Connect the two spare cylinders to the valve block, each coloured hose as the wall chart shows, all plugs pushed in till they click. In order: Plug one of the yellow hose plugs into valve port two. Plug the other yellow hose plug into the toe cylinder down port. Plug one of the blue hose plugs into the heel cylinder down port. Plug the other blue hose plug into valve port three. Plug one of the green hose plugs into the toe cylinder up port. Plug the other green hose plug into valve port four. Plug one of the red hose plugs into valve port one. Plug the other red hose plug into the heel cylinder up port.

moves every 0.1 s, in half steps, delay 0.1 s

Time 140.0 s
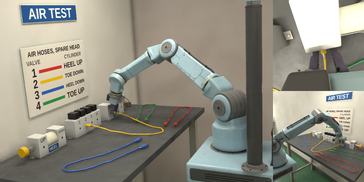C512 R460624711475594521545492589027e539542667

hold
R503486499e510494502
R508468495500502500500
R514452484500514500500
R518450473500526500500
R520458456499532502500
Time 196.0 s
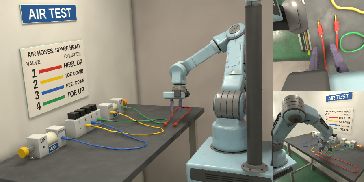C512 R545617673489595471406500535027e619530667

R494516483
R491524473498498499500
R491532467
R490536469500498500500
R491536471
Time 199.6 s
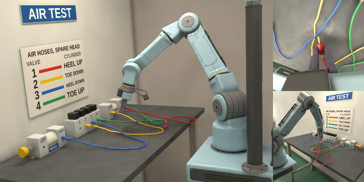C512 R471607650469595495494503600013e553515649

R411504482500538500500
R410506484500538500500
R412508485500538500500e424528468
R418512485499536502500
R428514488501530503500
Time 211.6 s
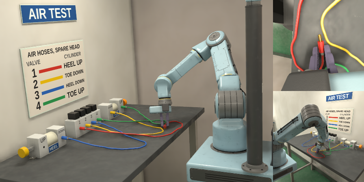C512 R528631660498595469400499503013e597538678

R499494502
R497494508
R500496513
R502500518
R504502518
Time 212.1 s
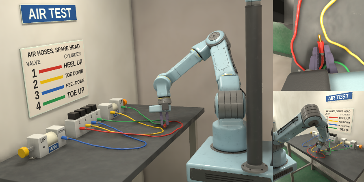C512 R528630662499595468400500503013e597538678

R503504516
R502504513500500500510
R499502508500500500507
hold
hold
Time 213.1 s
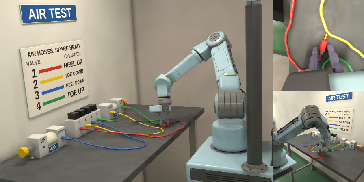C512 R529631665499595468400500503021e598539679

hold
hold
hold
R499500497500510500500
R499500496500520500500e509502499
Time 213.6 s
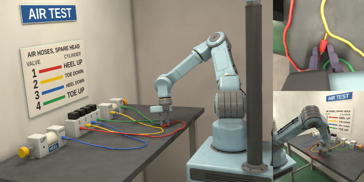C512 R529632665498595468400500506020e598539679

R499500496500526500500
R498500495500528500500
R498500493500530500500
R498500493500532500500
R500500494500532500500
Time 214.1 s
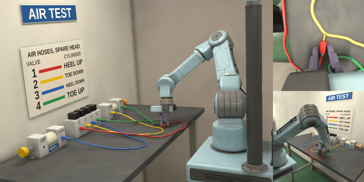C512 R529632664491595470405500530020e600538678

R499500496500530500500
R499500496500524500500
R499500497500518500500
hold
hold
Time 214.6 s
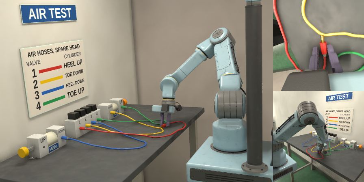C512 R528632663484595472414500550020e601534675

hold
R498500499500500500479
R497500501
R497500501
hold
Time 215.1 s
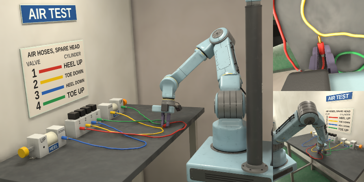C512 R528632663484595472414500550014e601534675

hold
R495486496500502500500
R488468493500506500500
R478440485500514500500e503468475
R469420480498522499500
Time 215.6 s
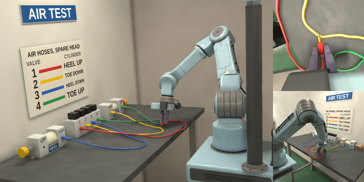C512 R525625661483595473416500555013e601530672

R455412473499528497500
R441420464499530497500
R427440454499532497500
R419460447498532499500
R407480440498532499500
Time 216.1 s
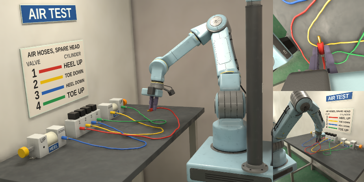C512 R511607652478595478433502574013e594519663

R406494438498530499500
R407502440498530499500
R409502441498532499500e408492466
R409502441498532499500
R409502441498530499500
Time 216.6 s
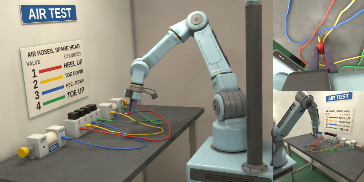C512 R483606634473595483460505592013e564513652

R407502439498532499500
R407502440498532499500
R409502441498532499500
R407502440497532501500
R407502439499532502500
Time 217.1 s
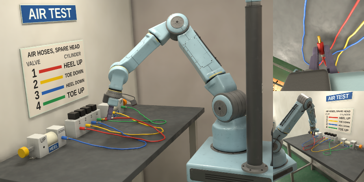C512 R458606618470595489489508599013e540514637

R409502441500530500500
R407502440498532499500e422530446
R408504443497532501500
R408506443497530501500
R408506443497530501500
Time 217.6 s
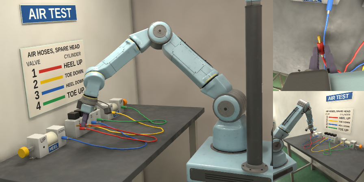C512 R432607602468595496518510598013e519523621

R407510447497530501500
R413512451499530502500
R425512460499526502500
R437512468499520502500
R458508480499514502500
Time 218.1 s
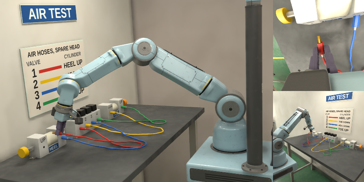C512 R411610590467594503541511590013e503538605

R474506489
R489502494500504500500
hold
hold
hold
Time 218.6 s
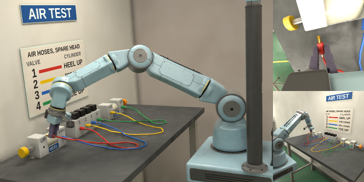C512 R407611588467594504545512589013e501541603

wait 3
R498512499
R498526499
R496540499
R495544496
R492540497
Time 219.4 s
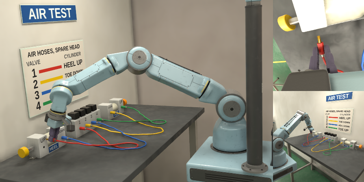C512 R407616588467594504545512589013e499543603

R492532499
R492516504
R492508504
R490502505
R490500505
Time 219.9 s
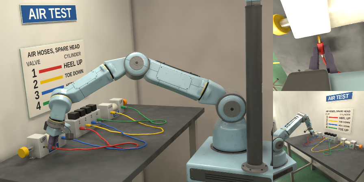C512 R404623588467594504545512589013e496549602

R492500504
R492500504
R492500505
R492500505
hold
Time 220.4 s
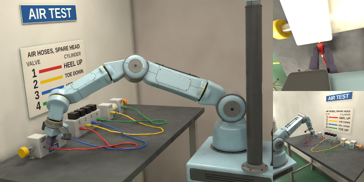C512 R402623589467594504545512589013e495551602

hold
hold
R490500505
R485500507
R481500510
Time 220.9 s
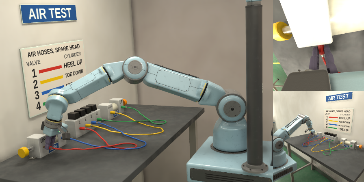C512 R401623590468595504545512588013e495553602

R481500510
R479500511
R479500511501498504500
R484500509
hold
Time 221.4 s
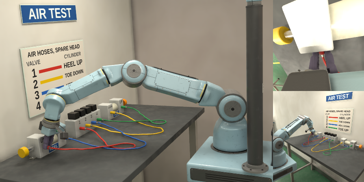C512 R400623590469595504545512588013e493556601

hold
R489500507
R495500502
R499500502e505492510
R502500501
hold
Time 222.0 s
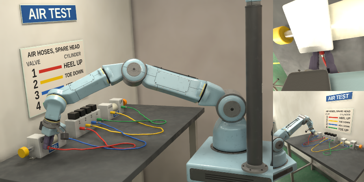C512 R400623591467594504544512589013e494554603

R503498499
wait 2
R500498500500500500513
hold
R496498499
R497500497
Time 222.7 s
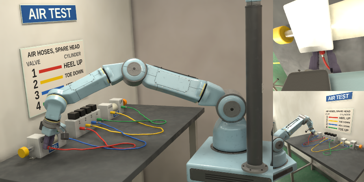C512 R400623590466594504544512589023e494554603

R498500495
hold
R500500500
hold
R500498500
R503488499
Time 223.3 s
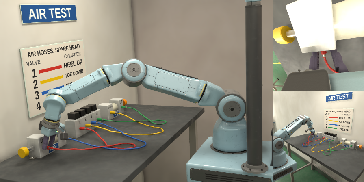C512 R399623590466594504544512589026e494555602

R508474496
R518454492
R526438486
R537430481
R547432477
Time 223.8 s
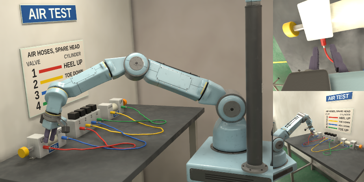C512 R404612588466594504544512589026e500543602

R555438473
R557444472
R552452474
R544458478
R531470484
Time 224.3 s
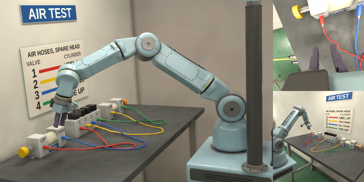C512 R417598581466594504544512589026e510528601

R521482489
R508492495e505494504
Re498502506
hold
R500502500
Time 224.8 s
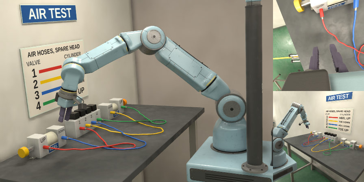C512 R421593579466594504544512589026e513524601

hold
hold
hold
hold
hold
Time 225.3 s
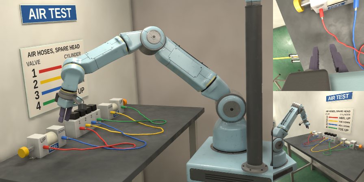C512 R421593579466594504544512589026e513524601

hold
hold
hold
hold
hold
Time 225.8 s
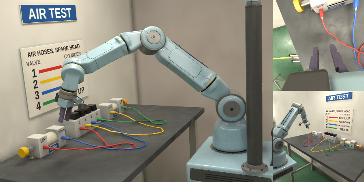C512 R421593579466594504544512589026e513524601

done
